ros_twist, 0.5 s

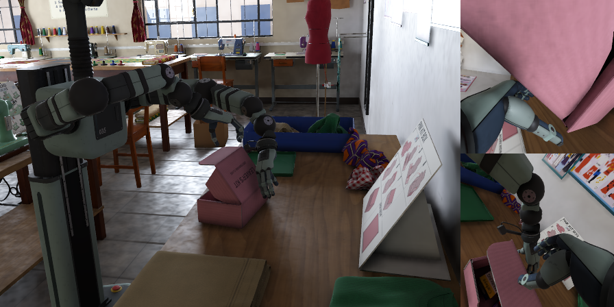R 539 14 215, 12 21 -97, 86 46 21, 53, tips 13 7 104, 17 72 106, 3 72 105, -11 72 102. L 662 42 63, 35 0 -94, 1 100 1, 81, tips 13 11 103, 18 -89 104, 3 -90 106, -11 -90 102. Base. Camera 1052 -1193 577, -37 88 -29, 93 37 -4

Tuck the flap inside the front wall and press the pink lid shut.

right_twist: {linear: {x: -0.001, y: 0.000, z: 0.000}, angular: {x: 0.00, y: 0.00, z: 0.00}}
right_gripper: {position: 0.053}
right_thumb: {thumb_x: 0.000, thumb_y: 0.000, thumb_z: 0.000}
right_index: {index_x: 0.000, index_y: 0.000, index_z: 0.000}
right_middle: {middle_x: 0.000, middle_y: 0.000, middle_z: 0.000}
right_ring: {ring_x: 0.000, ring_y: 0.000, ring_z: 0.000}
left_twist: {linear: {x: -0.005, y: 0.001, z: 0.002}, angular: {x: 0.00, y: 0.00, z: 0.00}}
left_gripper: {position: 0.080}
left_thumb: {thumb_x: 0.000, thumb_y: 0.000, thumb_z: 0.000}
left_index: {index_x: 0.000, index_y: 0.000, index_z: 0.000}
left_middle: {middle_x: 0.000, middle_y: 0.000, middle_z: 0.000}
left_ring: {ring_x: 0.000, ring_y: 0.000, ring_z: 0.000}
cmd_vel: {linear: {x: 0.000, y: 0.000}, angular: {z: 0.000}}
